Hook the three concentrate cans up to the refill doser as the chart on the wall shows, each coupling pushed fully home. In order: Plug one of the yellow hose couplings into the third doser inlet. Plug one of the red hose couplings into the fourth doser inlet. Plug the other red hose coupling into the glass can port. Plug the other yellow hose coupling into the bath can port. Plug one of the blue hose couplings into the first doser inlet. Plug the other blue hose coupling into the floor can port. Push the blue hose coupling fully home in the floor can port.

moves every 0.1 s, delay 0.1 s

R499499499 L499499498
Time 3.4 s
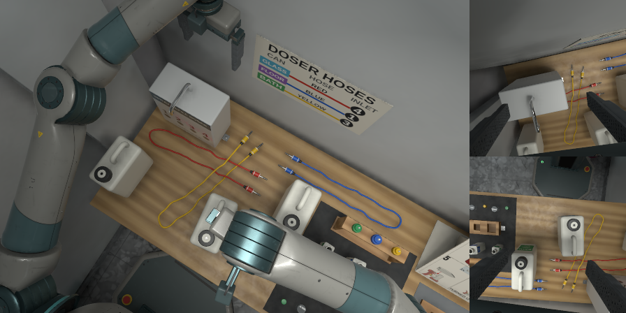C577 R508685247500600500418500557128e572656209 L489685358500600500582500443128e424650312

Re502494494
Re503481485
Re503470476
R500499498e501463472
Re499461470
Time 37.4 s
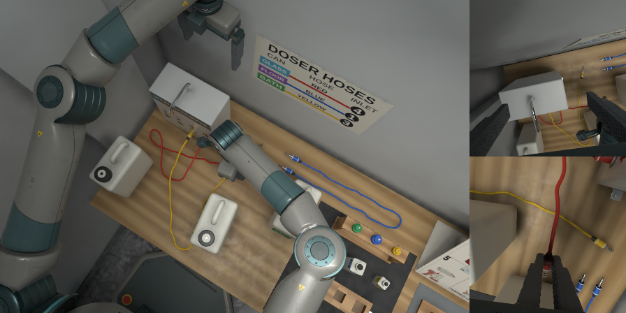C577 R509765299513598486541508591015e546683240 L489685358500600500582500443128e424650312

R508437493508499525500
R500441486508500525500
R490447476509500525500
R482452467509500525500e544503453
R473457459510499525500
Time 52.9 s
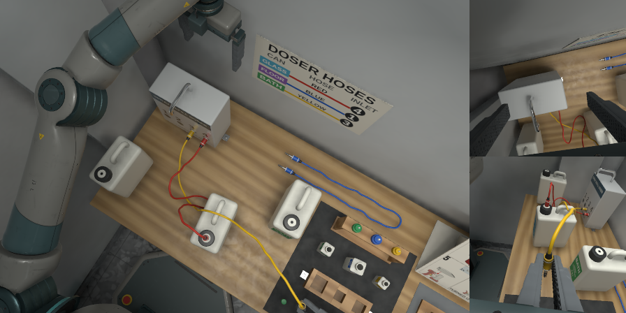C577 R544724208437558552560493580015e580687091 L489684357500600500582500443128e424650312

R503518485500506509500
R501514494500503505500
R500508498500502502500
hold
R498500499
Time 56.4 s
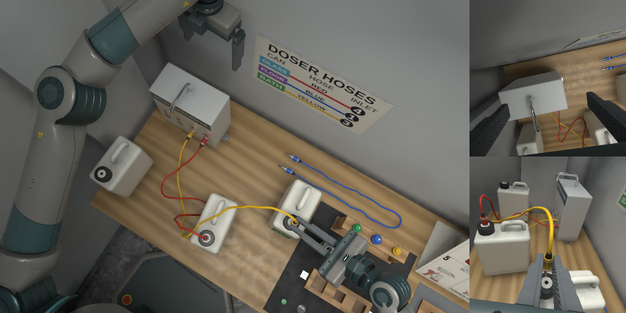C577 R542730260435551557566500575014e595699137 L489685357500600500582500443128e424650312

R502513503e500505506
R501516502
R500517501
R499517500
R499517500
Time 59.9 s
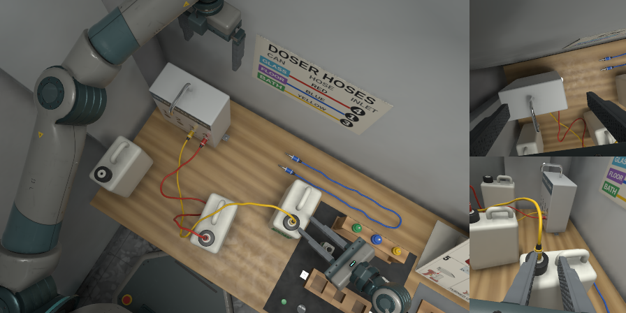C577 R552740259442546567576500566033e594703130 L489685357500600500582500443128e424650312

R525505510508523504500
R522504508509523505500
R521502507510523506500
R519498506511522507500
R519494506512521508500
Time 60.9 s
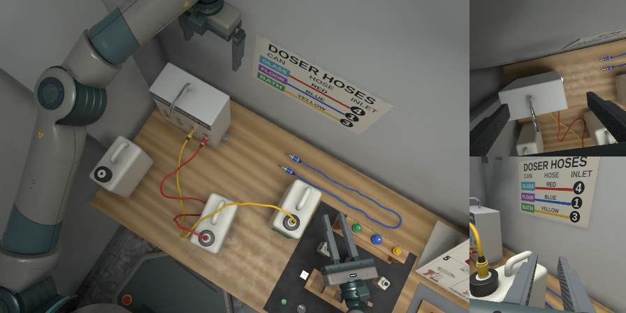C577 R570737266486515598599510513033e591705118 L489685357500600500582500443128e424650312

R525483517508518515500
R527486520507519516500
R528489521505519517500
R527493524502518518500
R526498526500518518500
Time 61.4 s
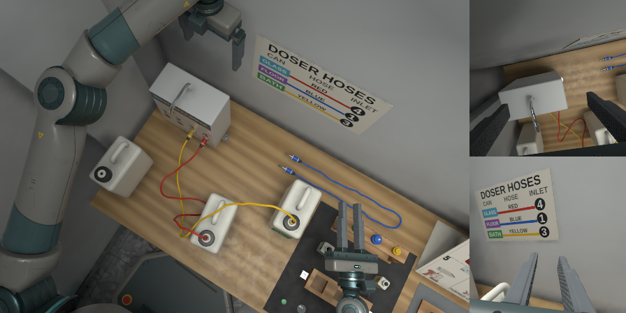C577 R581732274509504600594531490033e592707125 L489685357500600500582500443128e424650312

R522502529497517518500
R517506532494516519500
R512509533492514519500
R506512534490512520500
R501515532488511519500
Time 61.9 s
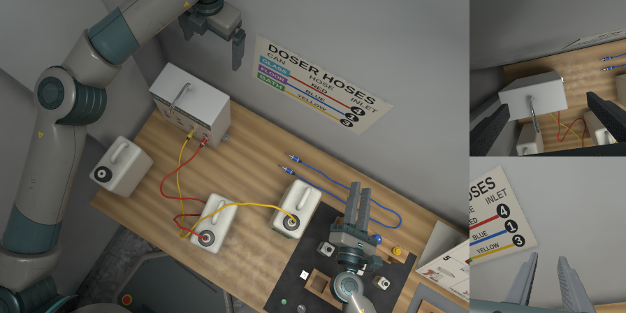C577 R589734286528515595579553469033e595707140 L489685357500600500582500443128e424650312

R497517530486510519500
R494519526484509518500
R491519523484509518500
R489520520483508518500
R487520517483508518500
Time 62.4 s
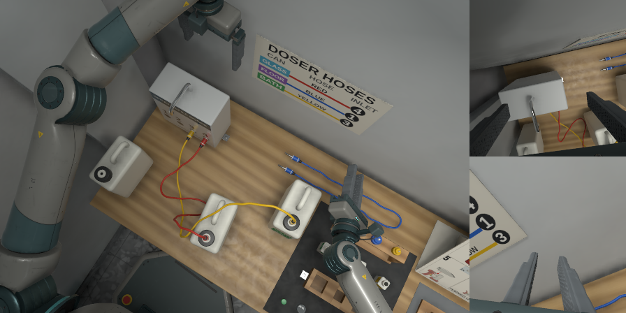C577 R588741298533540585558563448033e596701159 L489685358500600500582500443128e424650312

R486519514483508518500
R485518512483508518500
R485516510483507518500
R486515508484507518500
R487513506484508519500
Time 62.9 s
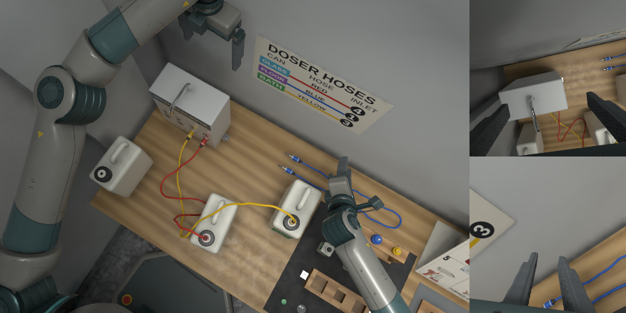C577 R584749303528566570536560429033e593693175 L489685358500600500582500443128e424650312

R489512505485509519500
R491511504486510519500
R493510503488511519500
R494509502488511520500
R493509501489511520500
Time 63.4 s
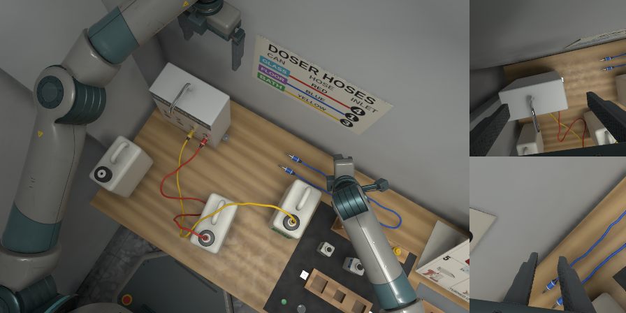C577 R580755306516584552510551415033e590689187 L489685358500600500582500443128e424650312

R491509501488511520500
R488510500488510520500
R484510500488509520500
R481512499487509520500
R477513498486508519500e484508529
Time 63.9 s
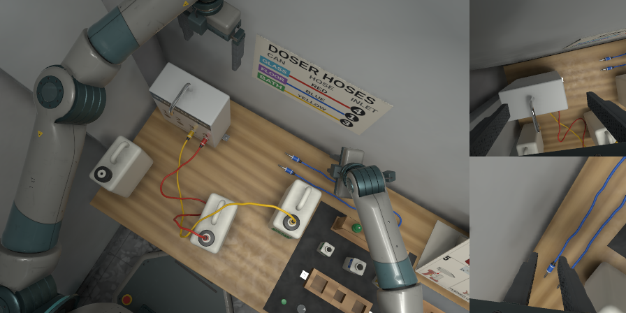C577 R576759306497593536485535408033e586691195 L489685358500600500582500443128e424650312

R476514497485507519500
R474516496485507518500
R473519495484506518500
R472524495482506517500
R472528495482506515500
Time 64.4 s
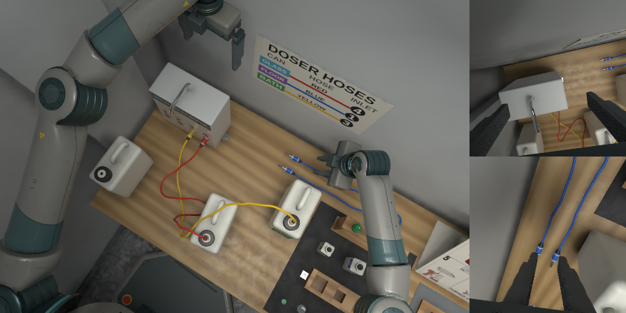C577 R567766305475595517470509405033e580695206 L489685358500600500582500443128e424650312

R471535500484506513500
R473539504487505510500
R478536505491503507500e463523535
R485528504
R492516502
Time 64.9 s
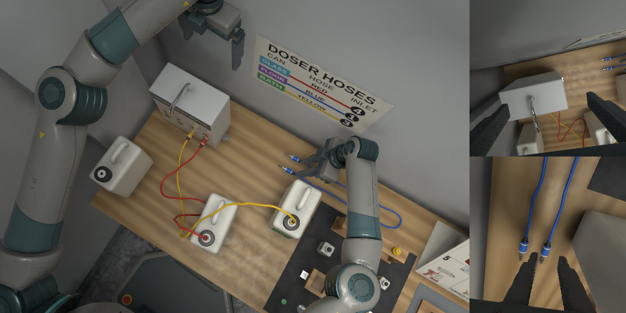C577 R557780306460592501464485408033e568705221 L489685358500600500582500443128e424650312

R496508500
hold
hold
hold
hold
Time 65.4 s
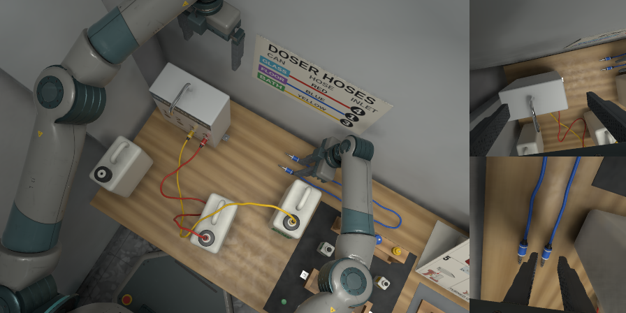C577 R556783307460592500464484408033e564707224 L489685358500600500582500443128e424650312

hold
hold
R499498497
hold
R500498497
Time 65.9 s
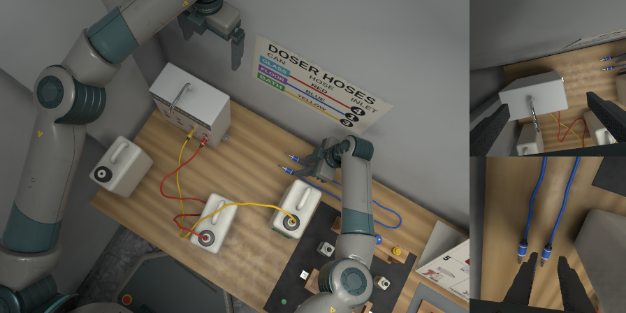C577 R556783306460592500464484408033e565707224 L489685358500600500582500443128e424650312

hold
hold
R499499498
hold
R498500498500501500492
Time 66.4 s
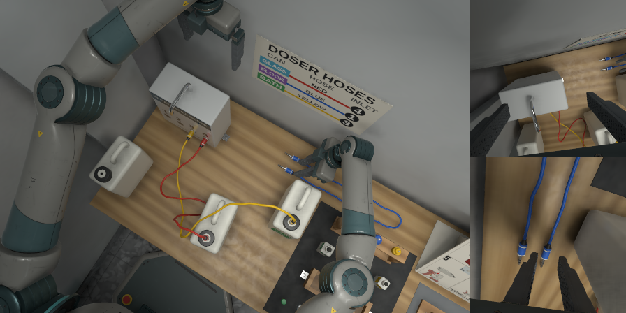C577 R556783306460592500464484408033e565707223 L489685358500600500582500443128e424650312

R496506498
R492514499
R488522499
R486527500
R486527500
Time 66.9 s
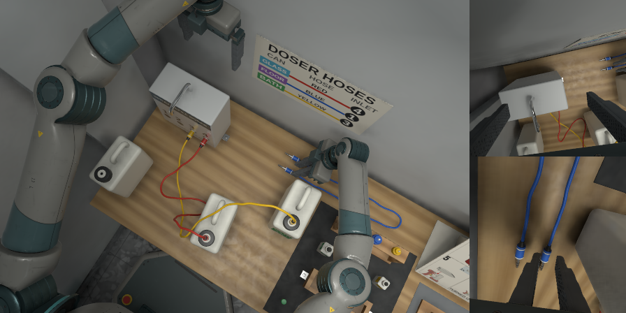C577 R554788306460592500463484408025e564709223 L489685358500600500582500443128e424650312

R487525499
R491517499
hold
R498502498
hold
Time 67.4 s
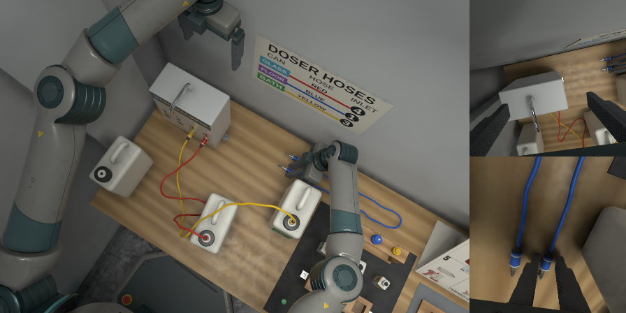C577 R550796307460592500463484408025e562714224 L489685358500600500582500443128e424650312

hold
hold
R499500498500500500474
hold
hold
